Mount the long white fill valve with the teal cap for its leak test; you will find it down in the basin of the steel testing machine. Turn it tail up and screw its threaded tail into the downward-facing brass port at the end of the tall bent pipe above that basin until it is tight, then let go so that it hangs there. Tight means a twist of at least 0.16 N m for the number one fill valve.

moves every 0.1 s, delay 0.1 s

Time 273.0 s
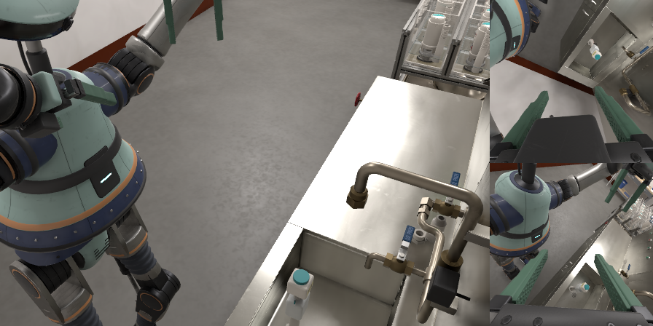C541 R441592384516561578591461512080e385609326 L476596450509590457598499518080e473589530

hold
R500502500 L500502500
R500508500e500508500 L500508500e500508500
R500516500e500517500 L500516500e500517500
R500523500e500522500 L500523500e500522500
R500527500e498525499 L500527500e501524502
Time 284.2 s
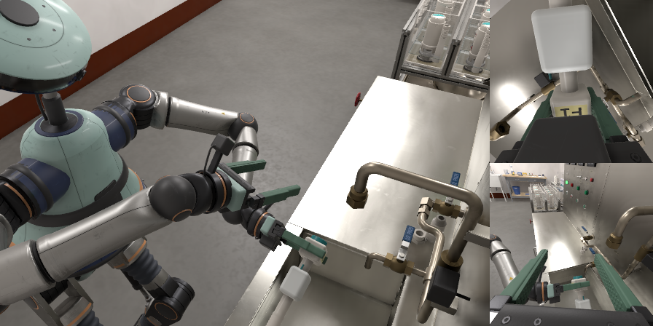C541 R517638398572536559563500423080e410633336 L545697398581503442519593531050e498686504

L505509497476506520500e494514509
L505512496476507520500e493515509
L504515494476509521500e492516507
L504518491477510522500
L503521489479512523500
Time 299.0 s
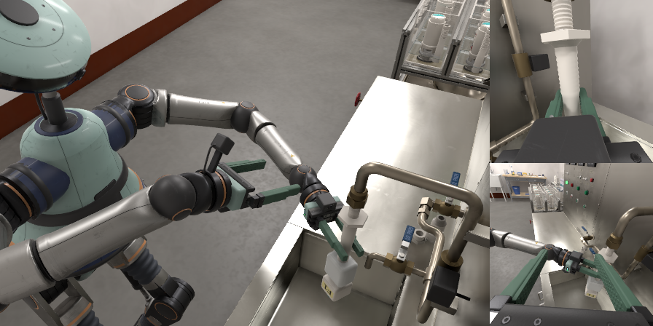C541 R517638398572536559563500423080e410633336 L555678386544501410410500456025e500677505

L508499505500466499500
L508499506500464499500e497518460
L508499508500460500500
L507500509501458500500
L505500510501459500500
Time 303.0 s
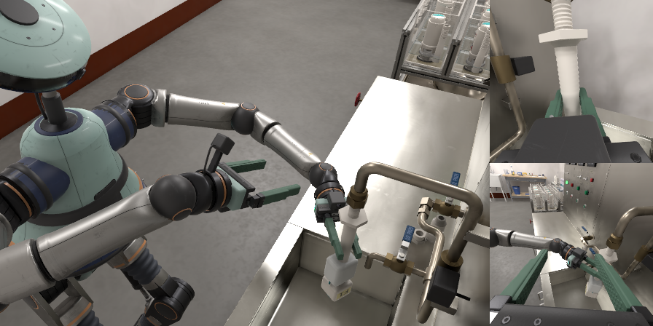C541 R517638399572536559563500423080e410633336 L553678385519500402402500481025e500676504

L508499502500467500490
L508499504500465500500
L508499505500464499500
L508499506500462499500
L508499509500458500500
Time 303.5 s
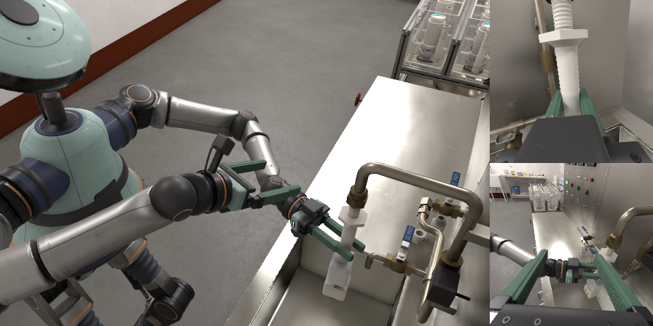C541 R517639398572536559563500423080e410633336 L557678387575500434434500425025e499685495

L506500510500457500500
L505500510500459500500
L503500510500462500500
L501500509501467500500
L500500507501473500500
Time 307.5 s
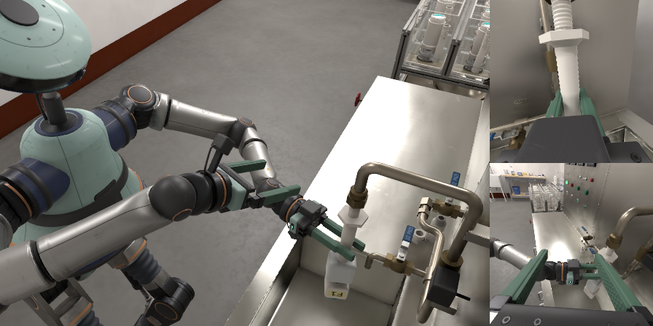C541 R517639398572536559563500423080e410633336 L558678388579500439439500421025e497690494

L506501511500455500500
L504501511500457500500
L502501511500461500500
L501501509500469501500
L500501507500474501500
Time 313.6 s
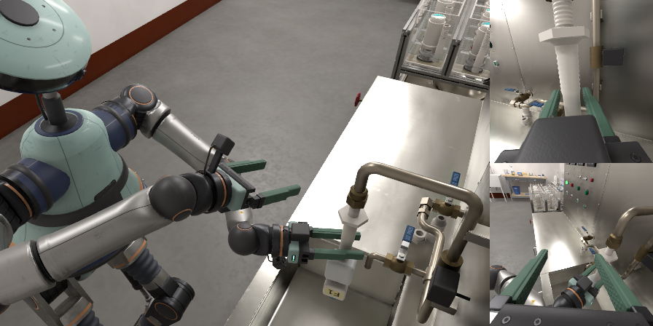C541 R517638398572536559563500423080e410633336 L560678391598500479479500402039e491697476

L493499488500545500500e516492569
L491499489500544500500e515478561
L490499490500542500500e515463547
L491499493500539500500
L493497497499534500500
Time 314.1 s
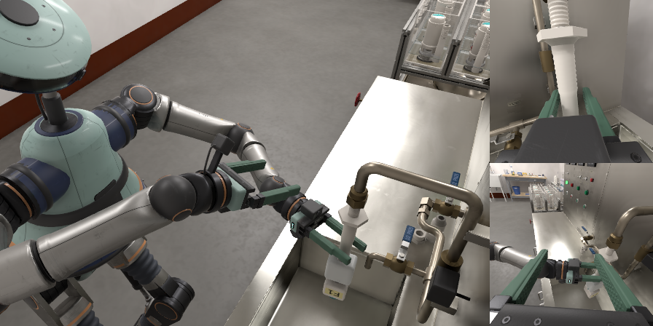C541 R517638398572536559563500423080e410633336 L555679385554501416416501446039e499683504

L496497499499531501500e510452497
L496498500499529501500e506466483
L492501499501529501500e504480469
L494498500500522500500e501491468
L495500500501512500500
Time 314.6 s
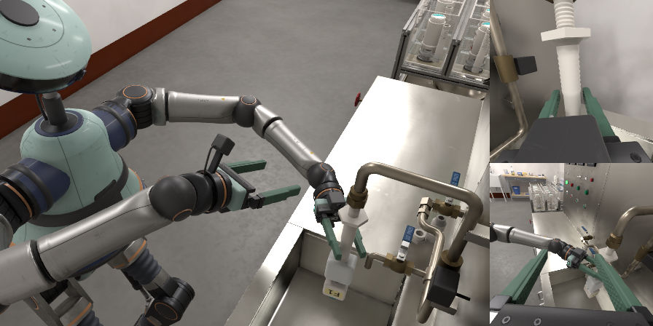C541 R517638398572536559563500423080e410633336 L553678385502500400400500498039e502668494

hold
hold
hold
hold
L500500500500499500481
L501500500500497500500
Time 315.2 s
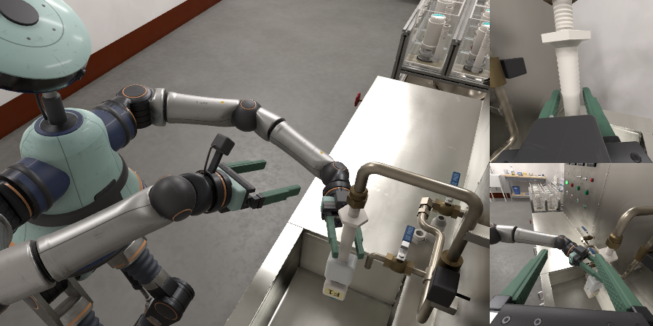C541 R517639398572536559563500423080e410633336 L552678385496500400400500504039e502667493

L504500499499488499500
L506500500499479499500
L508500500500472500500
L507501500501469500500
L507501501501467500500e489553500
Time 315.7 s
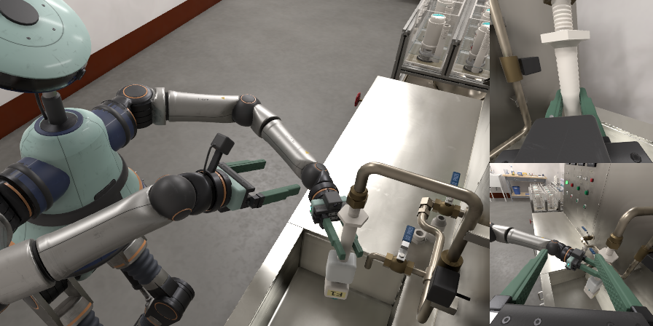C541 R517638398572536559563500423080e410633336 L554678385529500404404500471025e500676505

L507501503500466500490e486558481
L508501505500464500500e484550466
L508501507500461500500e484536451
L508501509500456500500e483522437
L507501511500455500500e482507429
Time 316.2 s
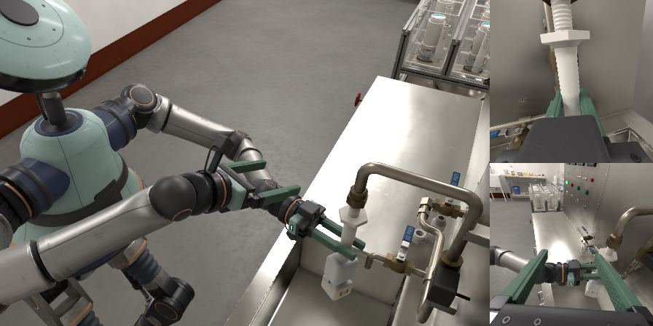C541 R517638398572536559563500423080e410633336 L558678388579500438438500421025e494696492

L505501511500457500500e481493429
L503501511500460500500
L501502509500468500500
L500502507500474500500e481470452
L500501505500483500500
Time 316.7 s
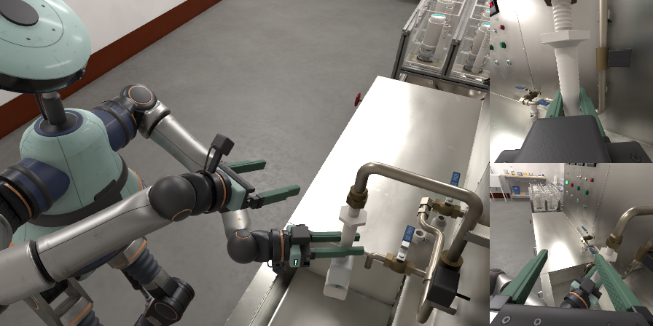C541 R517638398572536559563500423080e410633336 L560678393599500513513500401025e481688451

hold
L500501501500499500500
hold
L500501500500500500514
hold
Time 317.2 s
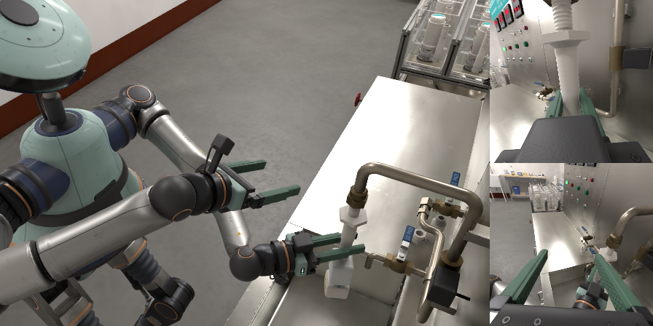C541 R517639398572536559563500423080e410633336 L559678394597500524524500403025e480686448

L500501499500502500500
L501500497500509500500
L502500495500518500500
L502500493500526500500
L500500491500534500500
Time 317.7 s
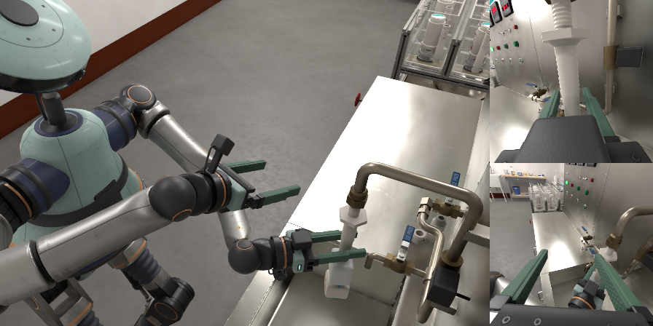C541 R517639398572536559563500423080e410633336 L560678393600500506506500400039e486694461

L498499489500540500500e522515570
L496499489500544499500e520504573
L494499488500545500500e517491570
L492500489500544500500e515478561
L490498490500542500500
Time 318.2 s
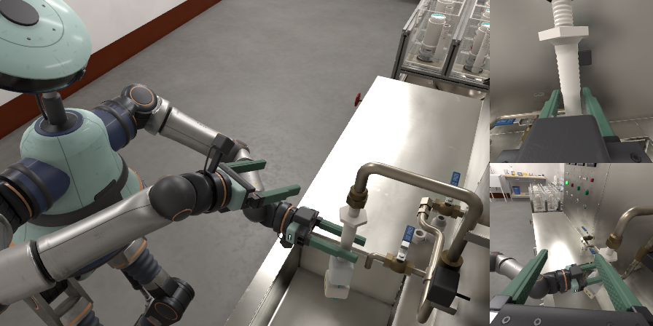C541 R517639398572536559563500423080e410633336 L558678387577500436436500423039e496693496

L490499493500538500500
L493497496499535500500
L495498499499532501500e510448499
L496498501500529501500e508463482
L493501499501528501500
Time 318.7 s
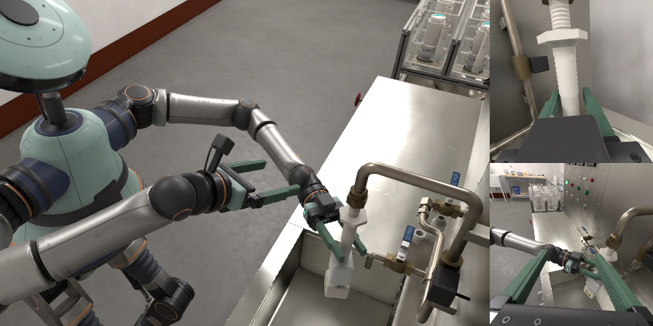C541 R517638398572536559563500423080e410633336 L554678385522499402402500478039e502670502

L494499499500522500500
L495500500500512500500
hold
hold
hold
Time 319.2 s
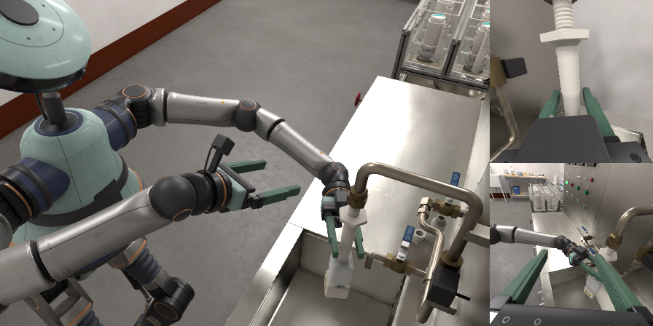C541 R517639398572536559563500423080e410633336 L552678385496500400400500504039e502668493

L500500499500499500481
L501499500500497500500
L504499500500488500500
L506499500500479499500
L507500500500472500500
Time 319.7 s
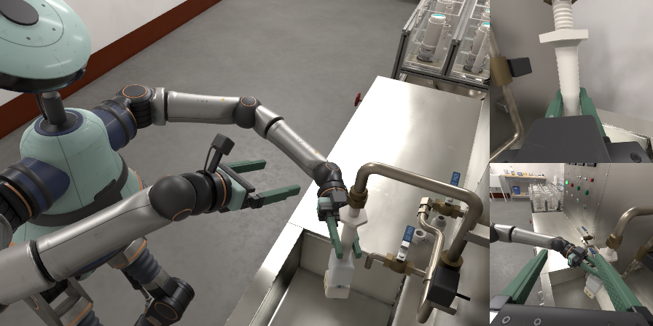C541 R517638398572536559563500423080e410633336 L553678385513500401401500487025e502669500

L507500500500470500500
L507501501501469500500
L507501503501466500490e486558482
L508500505500463499500e484550465
L508500507500459499500e484537450
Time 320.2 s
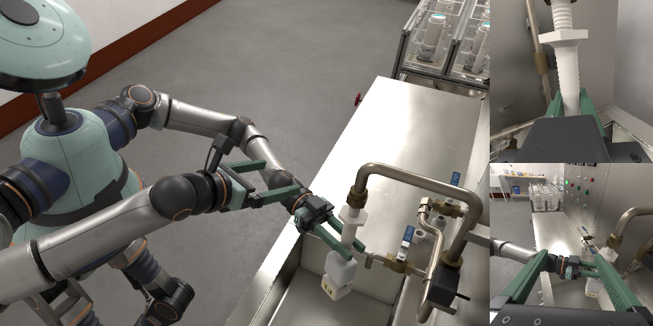C541 R517639398572536559563500423080e410633336 L557678387568500427427500432025e496693498

L508500510500456500500e483523436
L507500511500455500500e482508429
L505501512500457500500e481493427
L503501511500460500500
L501501509500467500500
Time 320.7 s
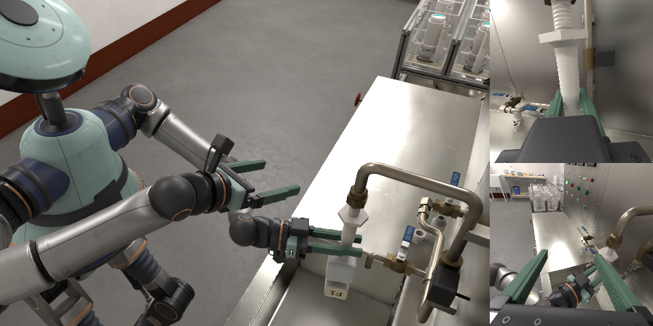C541 R517638398572536559563500423080e410633336 L560678392600500497497500400025e486695462

L500501507500473500500e480469451
L499501505500483500500
L500500502500494500500
hold
hold
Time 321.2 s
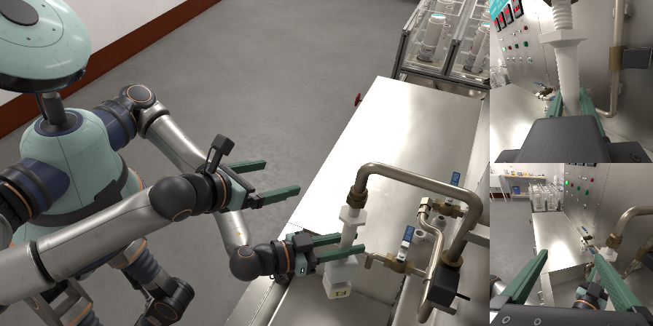C541 R517639398572536559563500423080e410633336 L559678394597500523523500403025e480686448

L500500500500501500513
L500501499500503500500
L501501497500511500500
L501500494500520500500
L502500493500529500500
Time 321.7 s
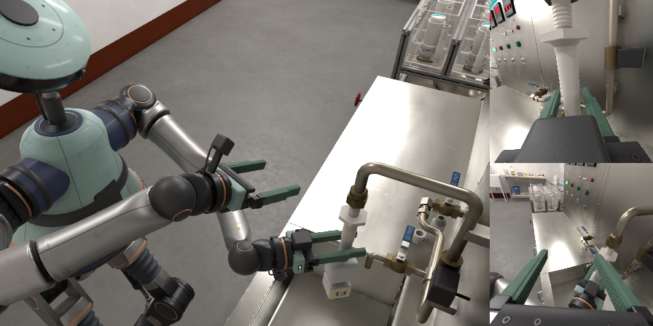C541 R517639398572536559563500423080e410633336 L560678393599500513513500401038e482689452

L500499490500537500500e523521565
L498499489500541500500e521512570
L495499488500544500500e518501571
L493500488500545500500e516488568
L491499490500543500500e515474557
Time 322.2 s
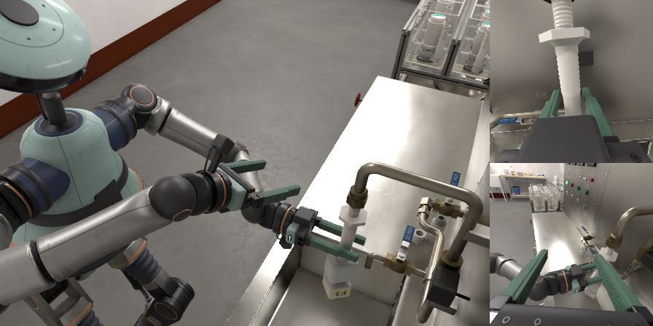C541 R517639398572536559563500423080e410633336 L558678388583501445445500417038e493698485

L490499491500541500500e516458543
L492499494499537500500
L495498497499532500500
L495498499499530501500e510452493
L495498500500529501500e505467481
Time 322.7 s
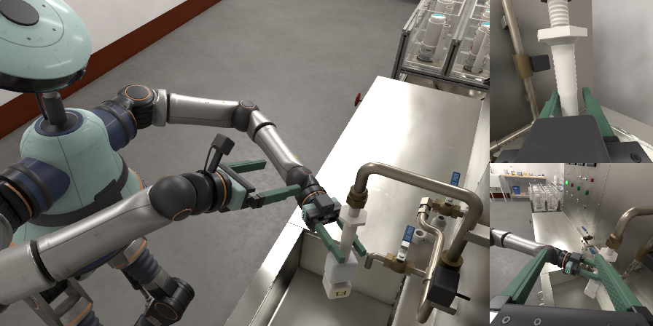C541 R517639398572536559563500423080e410633336 L554677385525499403403500475038e501671503

L492501499501528500500
L493499500501520500500
L495500500501509500500
hold
hold
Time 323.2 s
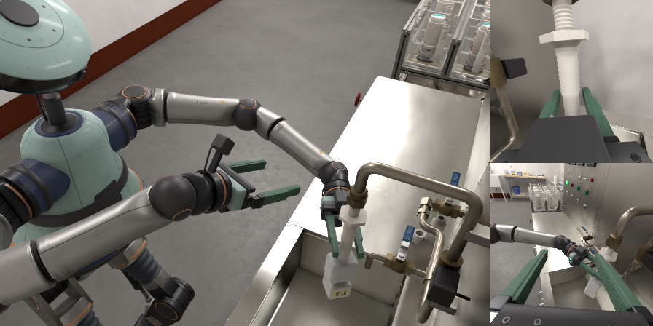C541 R517638398572536559563500423080e410633336 L552677385496500400400500504038e502667493

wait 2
L500500500500499500482
L501500500500497500500
L504500500499488500500
L506500500499478500500
L507500500500472500500
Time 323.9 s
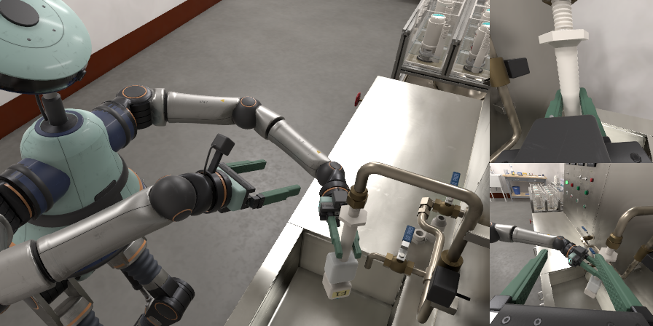C541 R517639398572536559563500423080e410633336 L552677385504500400400500496025e502667497

L507501500501471500500
L506501501501470500500
L507501502500467499490e485560481
L508500505500464499500e483551465
L508501507500459500500e482539449
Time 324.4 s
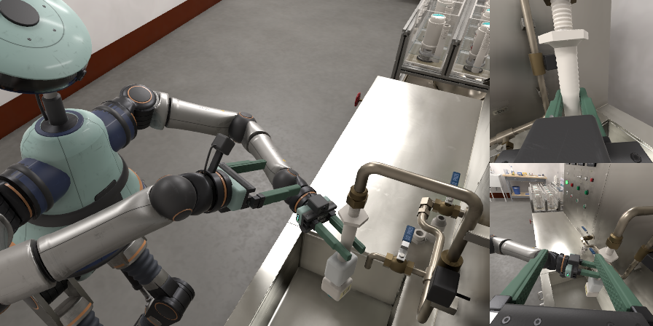C541 R517638398572536559563500423080e410633336 L557678386563500422422500437025e496693498

L508501509500456500500e482524436
L507501511500455500500e482507429
L505501511500457500500e481493428
L503501511500461500500e479482433
L501501509500467500500e479475442
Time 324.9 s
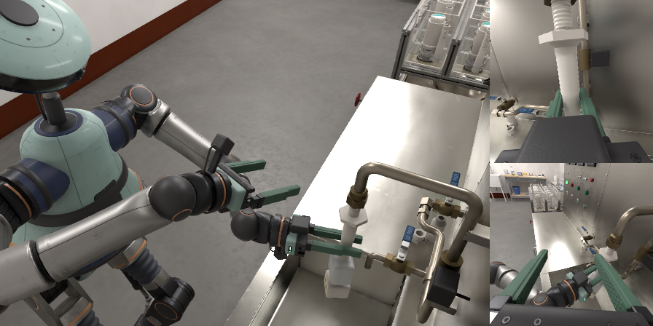C541 R517639398572536559563500423080e410633336 L559677391599500490490500401025e485696462

L500501507500473500500e481468451
L500501505500484500500
L500501502
L500501501500499500500
hold
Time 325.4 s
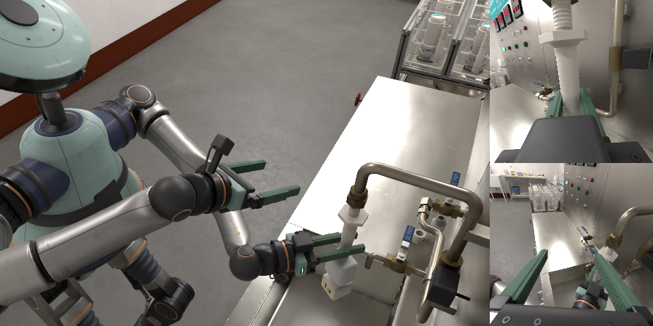C541 R517639398572536559563500423080e410633336 L559677394597500523523500403025e480686448

L500501500
hold
L500501500500500500513
L500501500500501500500
hold
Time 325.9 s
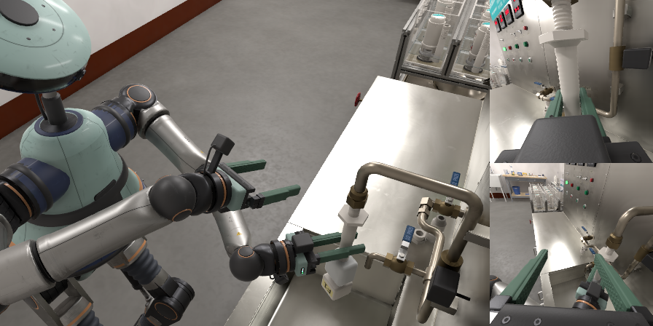C541 R517639398572536559563500423080e410633336 L559678394597500523523500403034e480687448

L501500497500509500500
L501499494500518500500
L502500494500526500500
L501500491500534500500
L498499489500539500500e521516568
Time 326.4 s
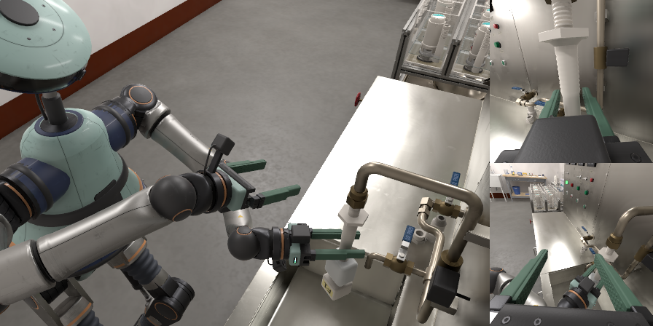C541 R517639398572536559563500423080e410633336 L560678391599501486486500401038e488697468

L496499488500544500500e520504572
L493500488500546500500e518491570
L491499490500543500500e515478560
L490499491500542500500e516462548
L491499493499537500500e516449533
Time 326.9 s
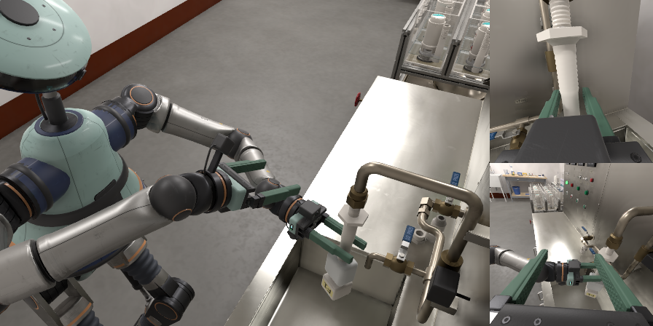C541 R517638398572536559563500423080e410633336 L556678386559501419419501441038e497690501

L494498496499532500500
L496498498499530501500
L496498500500528501500
L493499500501528500500
L492500500501524500500
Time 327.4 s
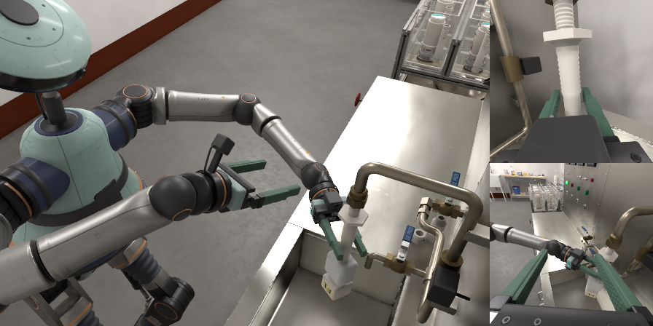C541 R517639398572536559563500423080e410633336 L553677385509500400400500491038e502667499

L494500500500514500500
L497500500500505500500
L499500500
hold
L500500499500499500482
